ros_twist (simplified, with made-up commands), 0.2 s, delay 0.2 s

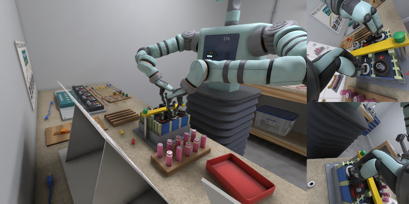R 364 -52 124, 0 0 -100, -62 79 0, 1, tips 12 30 104, 14 50 105, 5 37 55. L 416 55 124, -1 2 -100, -61 79 2, 1, tips 12 -30 104, 14 -51 105, 6 -37 54. Base. Camera 822 482 378, -54 -77 -34, -82 57 2

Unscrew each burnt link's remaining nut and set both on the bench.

right_twist: {linear: {x: 0.000, y: 0.002, z: 0.000}, angular: {x: 0.01, y: -0.01, z: -0.43}}
right_gripper: {position: 0.002}
right_thumb: {thumb_x: -0.007, thumb_y: -0.043, thumb_z: 0.013}
right_index: {index_x: -0.003, index_y: 0.045, index_z: 0.013}
right_middle: {middle_x: 0.000, middle_y: 0.000, middle_z: 0.000}
left_twist: {linear: {x: 0.000, y: 0.000, z: 0.000}, angular: {x: 0.01, y: 0.02, z: -0.39}}
left_gripper: {position: 0.002}
left_thumb: {thumb_x: -0.008, thumb_y: 0.046, thumb_z: 0.013}
left_index: {index_x: -0.003, index_y: -0.052, index_z: 0.015}
left_middle: {middle_x: 0.000, middle_y: 0.000, middle_z: 0.005}
cmd_vel: {linear: {x: 0.000, y: 0.000}, angular: {z: 0.00}}
